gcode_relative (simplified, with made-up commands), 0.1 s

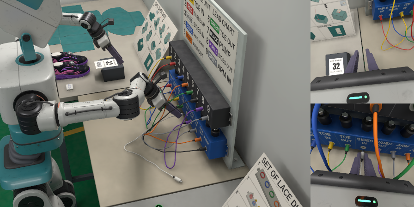R 635 -12 921, 64 -1 -77, -2 -100 0, 13. L 463 361 1021, 50 -1 -86, -2 -100 0, 26. Base. Camera 144 -1413 2047, 22 78 -58, 96 -28 -2

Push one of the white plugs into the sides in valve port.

T1 G91 G1 X2.1 Y-0.2 Z0.9 A0.0 B0.0 C0.0 S0.3
